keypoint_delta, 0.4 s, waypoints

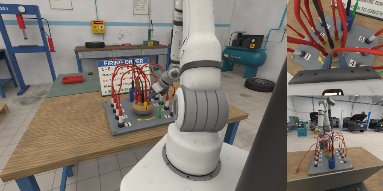R 42 346 762, -48 78 39, 63 0 77, 21. Base. Camera 475, 0 40 91, 100 0 0

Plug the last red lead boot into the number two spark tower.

R513480492500502496505501504 B500500500
